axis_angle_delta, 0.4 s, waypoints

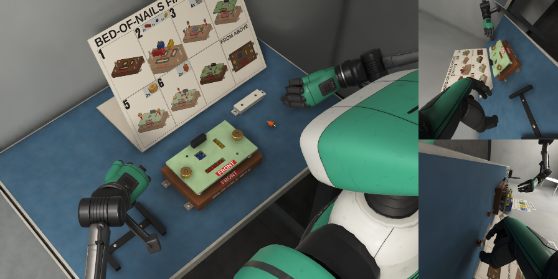R 445 -360 28, 82 3 -57, -3 100 1, 17, tips 15 25 125, 15 69 126, 7 44 74, -10 41 66, -21 39 60. L 463 164 140, 44 1 -90, -17 98 -7, 46, tips 15 -17 124, 24 -78 126, 6 -78 126, -10 -40 66, -22 -39 60. Camera -102 498 1156, 42 -43 -80, -73 -68 -1

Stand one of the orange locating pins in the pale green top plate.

right position: -0.3 0.0 -1.6; rotation: -0.17 0.97 0.18 0.8; thumb: -0.1 -0.1 0.0; index: 0.0 0.0 0.0; middle: 0.0 0.0 0.0; little: 0.0 0.0 0.0
left position: 0.0 0.0 0.0; thumb: 0.0 0.1 0.0; index: 0.0 0.0 0.0; middle: 0.0 0.0 0.0; ring: 0.0 0.0 0.0; little: 0.0 0.0 0.0
